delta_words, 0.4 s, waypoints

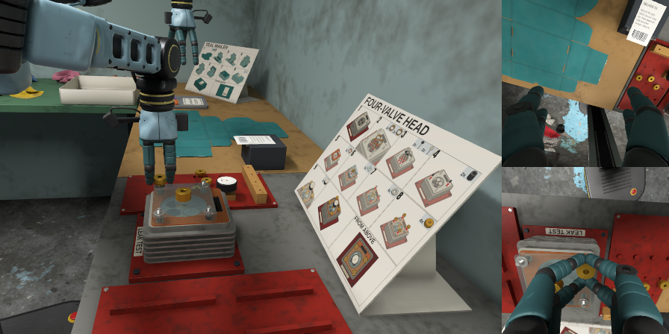R -155 292 627, 0 100 0, -27 0 96, 0, tips 19 -6 130, 19 7 130, -19 6 129, -19 -5 130. L -197 123 1111, 0 100 0, 48 0 -88, 112, tips 19 66 131, 19 -66 131, -19 -66 131, -19 66 131. Base. Camera 1213, 3 38 92, 100 -7 0

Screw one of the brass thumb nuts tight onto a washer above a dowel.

R left 1 up 1 ccw 64 open 15t500491502i500509500m500514502r500490501 L left 1 near 1 B500500500
